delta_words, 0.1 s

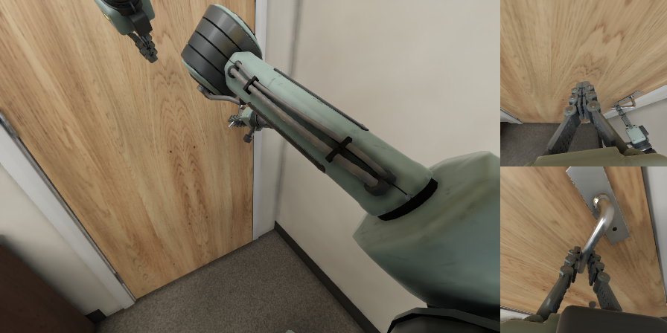R -72 192 734, -62 25 74, 62 73 27, 15. L -273 -39 547, -24 52 82, 71 -48 51, 0. Camera 1165, 0 50 87, 100 0 0

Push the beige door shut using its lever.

R left 3 down 12 away 21 tipnear 1 ccw 1 tipright 1 close 2 L right 1 down 1 away 2 tipaway 0
